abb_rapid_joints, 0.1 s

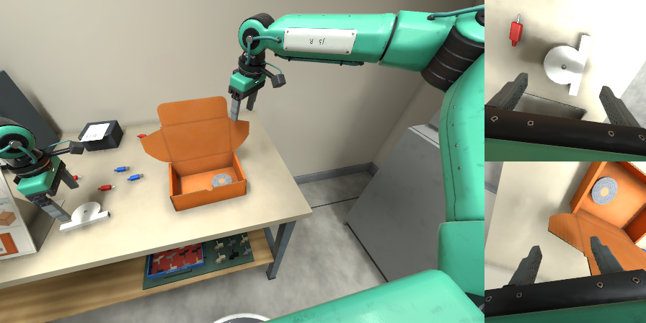R joints 118 33 -109 90 -69 76 -168, 656 -145 233, 15 13 -98, -65 76 0, 71. L joints 106 64 -109 107 -84 84 -39, 550 370 87, -1 0 -100, -99 -17 1, 105. Torso joints 482. Base. Camera 135 -19 527, 71 -17 -69, -23 -97 0
T_ROB_R: MoveAbsJ [117.7,33.3,-108.8,89.6,-69.4,76.1,-168.3], vmax, fine, tool0;
T_ROB_R: g_MoveTo 71.1;
T_ROB_L: MoveAbsJ [105.6,63.6,-108.7,106.7,-84.5,83.6,-38.8], vmax, fine, tool0;
T_ROB_L: g_MoveTo 104.6;
Set_torso [481.7];
Set_base [0.0,0.0,0.0];

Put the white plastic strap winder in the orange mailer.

T_ROB_R: MoveAbsJ [117.7,33.2,-108.8,89.5,-69.4,76.1,-168.3], vmax, fine, tool0;
T_ROB_L: MoveAbsJ [103.3,63.1,-109.2,106.5,-86.0,81.5,-38.4], vmax, fine, tool0;
